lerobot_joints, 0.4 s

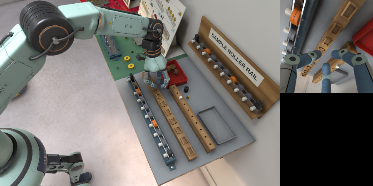R joints -12 48 66 -21 62 24, 611 62 107, 2 -29 -96, 100 -2 3, 25, tips 0 -20 147, 17 10 147, -18 10 147. Torso joints 272. Base. Camera 363 -402 778, 19 55 -81, 92 -39 -5
{"j1.pos": -12.2, "j2.pos": 48.0, "j3.pos": 65.6, "j4.pos": -21.1, "j5.pos": 62.5, "j6.pos": 24.3, "grip.pos": 17, "thumb_x.pos": 0.0, "thumb_y.pos": -20.1, "thumb_z.pos": 146.6, "index_x.pos": 17.4, "index_y.pos": 10.4, "index_z.pos": 146.6, "middle_x.pos": -17.7, "middle_y.pos": 10.2, "middle_z.pos": 146.5, "t1.pos": 272.0, "forward.pos": 0.0, "left.pos": 0.0, "turn_left.pos": 0.0}

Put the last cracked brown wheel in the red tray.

{"j1.pos": -17.5, "j2.pos": 44.7, "j3.pos": 73.2, "j4.pos": -24.8, "j5.pos": 62.2, "j6.pos": 48.1, "grip.pos": 17, "thumb_x.pos": 0.0, "thumb_y.pos": -20.9, "thumb_z.pos": 146.8, "index_x.pos": 18.0, "index_y.pos": 11.0, "index_z.pos": 146.7, "middle_x.pos": -17.8, "middle_y.pos": 10.3, "middle_z.pos": 146.5, "t1.pos": 272.0, "forward.pos": 0.0, "left.pos": 0.0, "turn_left.pos": 0.0}
